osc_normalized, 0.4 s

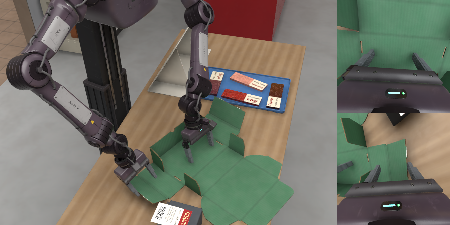R 326 -359 55, 36 16 -92, -24 -94 -25, 77. L 407 -97 17, 25 -6 -97, -23 -97 0, 110. Base. Camera 909 -1051 1168, -42 62 -66, 85 52 -5

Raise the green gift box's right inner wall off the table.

[0.013, 0.056, 0.053, -0.054, 0.052, 0.044, -0.37, 0.001, 0.003, 0.000, 0.000, 0.000, 0.000, -1.00, 0.000, 0.000, 0.000]
